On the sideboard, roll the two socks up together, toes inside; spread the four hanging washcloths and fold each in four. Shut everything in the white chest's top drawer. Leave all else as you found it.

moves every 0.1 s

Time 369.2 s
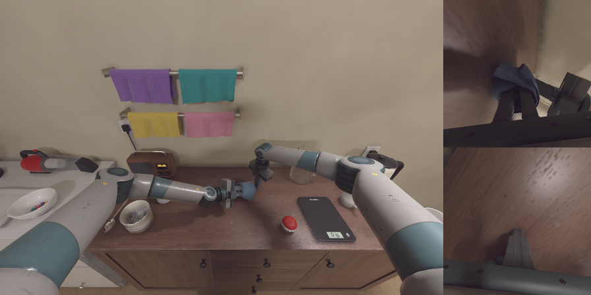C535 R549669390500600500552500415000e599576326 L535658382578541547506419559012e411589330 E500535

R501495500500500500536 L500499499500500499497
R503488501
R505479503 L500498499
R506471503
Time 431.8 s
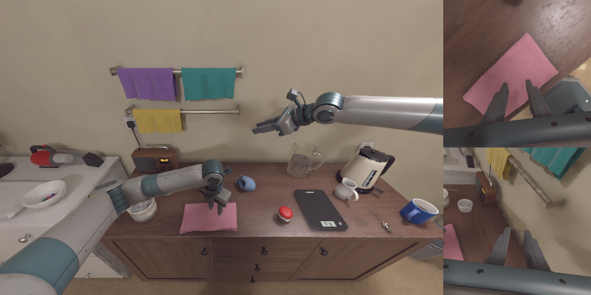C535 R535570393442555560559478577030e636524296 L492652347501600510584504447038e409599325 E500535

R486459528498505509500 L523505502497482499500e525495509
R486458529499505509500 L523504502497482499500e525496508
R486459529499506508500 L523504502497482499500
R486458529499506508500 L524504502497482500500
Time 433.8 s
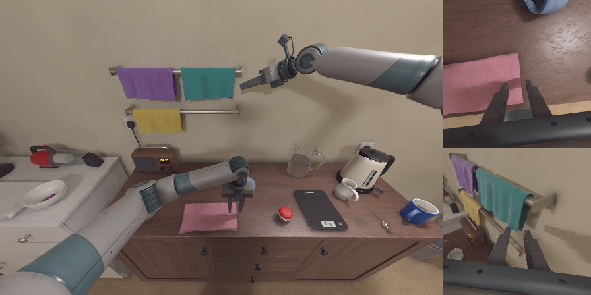C535 R523534420439543567574500567030e618515309 L513657349500600500600500499038e432602327 E500535

hold
hold
L499503499500500501500
L499506499500500502500
L499511499500500503500
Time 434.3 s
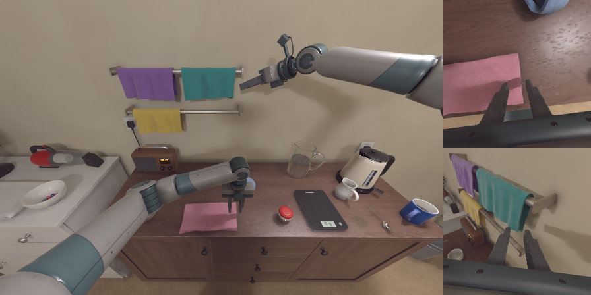C535 R523534420439543567574500567030e618515310 L513658349499600500600501499038e433602327 E500535

L499514499500500504500
L499516499500500504500
L499515499501500504500
L499512499501500503500
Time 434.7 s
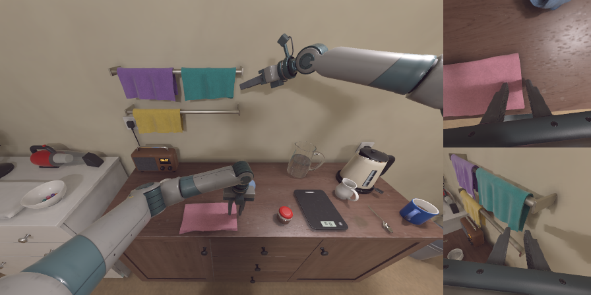C535 R523534420439543567574500567030e618515309 L513664349494600500600506499038e436604326 E500535

L499509499
L499505499500500501500
hold
hold
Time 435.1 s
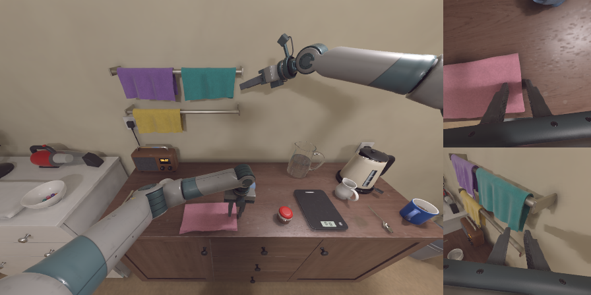C535 R523534420439543567574500567030e618515310 L513666349491600500600509499038e437605326 E500535

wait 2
L499501499
L499502499
L499503499
L499502499
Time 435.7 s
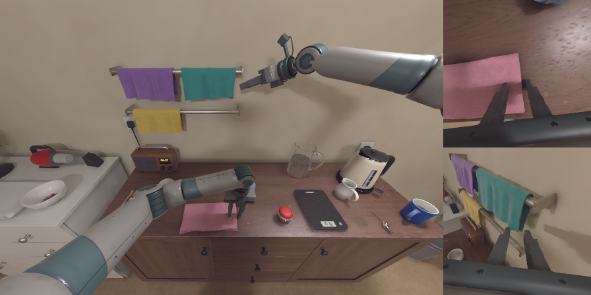C535 R523534420439543567574500567030e618515310 L513667349492600500600508499038e437605325 E500535

L499502499
L498502499
L498503499
L498503499
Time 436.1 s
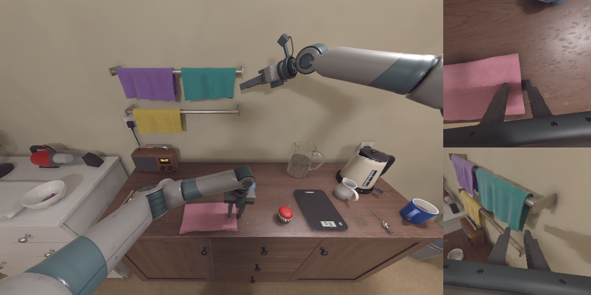C535 R523534420439543567574500567030e618515310 L513668349492600500600508499038e437606325 E500535

L499503499
hold
hold
hold
hold
